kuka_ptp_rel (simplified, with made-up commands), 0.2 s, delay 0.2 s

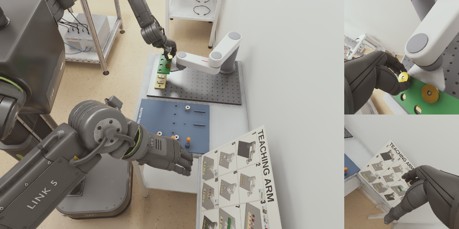R joints 146 79 -127 129 80 -73 51, 442 -299 355, 0 0 -100, 100 0 0, 81, tips 13 -10 103, 18 89 104, 3 90 105, -11 90 102, -24 88 86. L joints 110 52 -143 115 48 -69 127, 487 325 115, 0 0 -100, -66 -75 0, 17, tips 13 -26 104, 20 -56 105, 5 -55 105, -8 -36 47, -18 -35 43. Torso joints 766. Base. Camera 439 -487 807, 5 57 -82, 100 -5 2

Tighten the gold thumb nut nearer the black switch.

R: PTP_REL {A1 -0.04, A2 -0.09, A3 -0.01, A4 -0.05, A5 0.00, A6 0.05, A7 0.03}
L: PTP_REL {A1 -0.46, A2 0.29, A3 0.63, A4 -0.08, A5 -0.09, A6 -0.22, A7 -0.36}
L: GRIP(1.9)
